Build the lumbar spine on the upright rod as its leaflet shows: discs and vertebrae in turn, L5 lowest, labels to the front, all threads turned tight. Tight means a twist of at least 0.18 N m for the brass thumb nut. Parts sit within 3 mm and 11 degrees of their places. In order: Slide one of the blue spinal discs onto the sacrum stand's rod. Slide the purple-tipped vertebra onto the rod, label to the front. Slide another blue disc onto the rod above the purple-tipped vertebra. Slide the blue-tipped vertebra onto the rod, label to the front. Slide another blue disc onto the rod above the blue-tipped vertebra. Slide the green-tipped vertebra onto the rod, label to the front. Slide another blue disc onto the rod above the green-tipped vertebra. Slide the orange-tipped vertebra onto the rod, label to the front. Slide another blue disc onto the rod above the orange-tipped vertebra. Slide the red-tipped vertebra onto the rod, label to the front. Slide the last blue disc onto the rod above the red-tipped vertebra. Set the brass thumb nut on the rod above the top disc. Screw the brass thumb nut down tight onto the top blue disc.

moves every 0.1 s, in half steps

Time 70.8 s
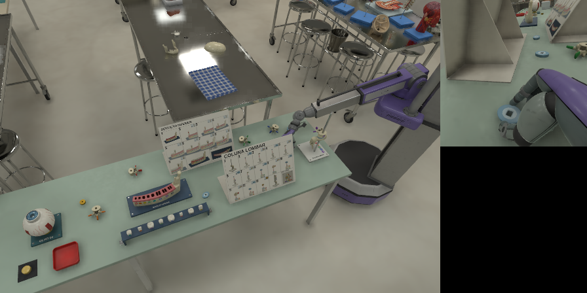C550 R621850531521572434404502472012t516522622i515566623m506533581r492530573l483531564e660809580

Rr500499496
Rm500500498r500500497
R501496502
R501490502
R501480502
R503458505500502500500
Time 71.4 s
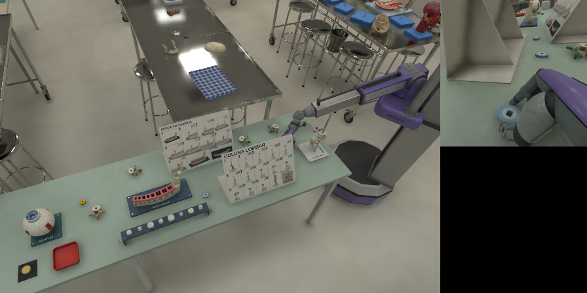C550 R621849531521572434404503472013t515521622i516566623m506533579r492530571l483531563e660808580

R506434512500506500500
R514414531500516500500
R523404549500526500500
R529402564500534500500
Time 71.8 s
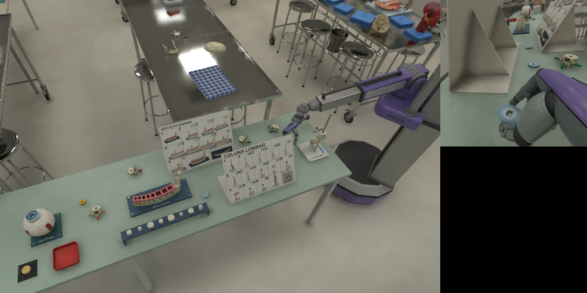C550 R623835536515572432402503481013t515521622i516566623m506533579r492530571l483531563e666795584

R532400571500540500500
R533402576498542501500t501507499m500500499
R533398577498542501500i500494499r499500497l501500500
R536400569500542500500t501508498m500500498l500500499
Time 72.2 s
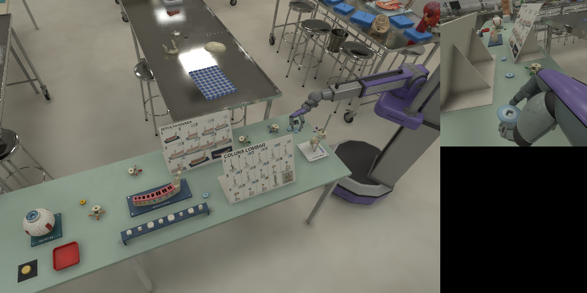C550 R628816550496572430400502508013t515522622i515566623m506533578r492530571l483531563e682779590

R543400557500542500500t501509498i501493499m500500497r500499496l500500498
R556400529500544500500m500499496r500499496l501500498
R565400504500544500500r500500496l501500498
R576402481500542500500
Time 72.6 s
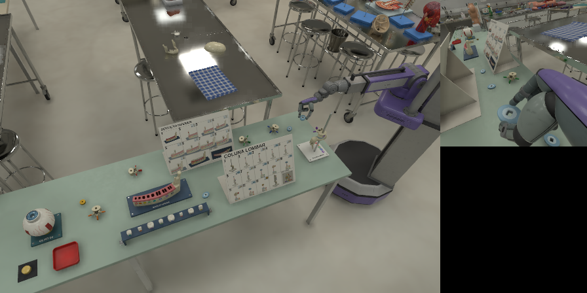C550 R635800557480572433405503532012t515522622i516566623m506533575r492529568l483531560e700764589

R579402470500542500500
R582400466500542500500
R581400465500542500500
R581400465500544500500
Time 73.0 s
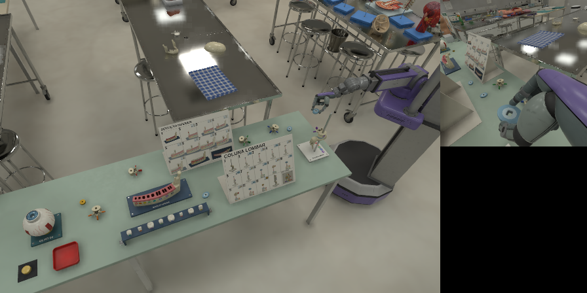C550 R649781552462572441418503557012t515522622i516566623m506532574r492529567l483531559e718749576

R579402466500542500500
R576404465500542500500
R571410468500538500500
R554430474500530500500
